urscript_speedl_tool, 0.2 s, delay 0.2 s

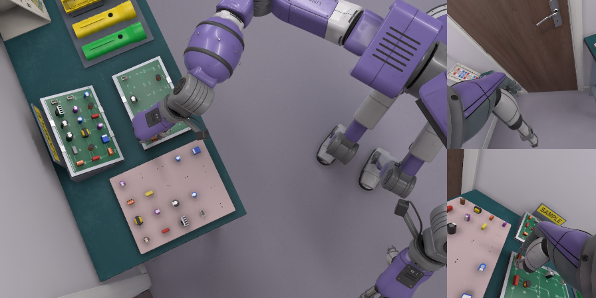R -149 1196 279, -4 100 -2, -96 -4 -29, 4, tips 15 33 125, 16 59 126, 7 44 65, -10 42 58. L 326 1027 -40, 0 100 0, 53 0 85, 96, tips 15 12 123, 21 -106 124, 4 -106 125, -13 -107 122. Base. Camera 2048, 2 98 21, 100 -2 0

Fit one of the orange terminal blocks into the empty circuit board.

speedl(in_tool([-0.003, -0.001, 0.058, 0.01, 0.01, -0.05]), a=5) # right
rq_move(255) # right
set_thumb([0.000, 0.000, 0.000]) # right
set_index([0.000, 0.000, 0.000]) # right
set_middle([0.000, 0.000, 0.000]) # right
set_ring([0.000, 0.000, 0.000]) # right
speedl(in_tool([0.000, 0.000, 0.000, 0.00, 0.00, 0.00]), a=5) # left
rq_move(0) # left
set_thumb([0.000, 0.000, 0.000]) # left
set_index([0.000, 0.000, 0.000]) # left
set_middle([0.000, 0.000, 0.000]) # left
set_ring([0.000, 0.000, 0.000]) # left
set_base([0.000, 0.000, 0.00])
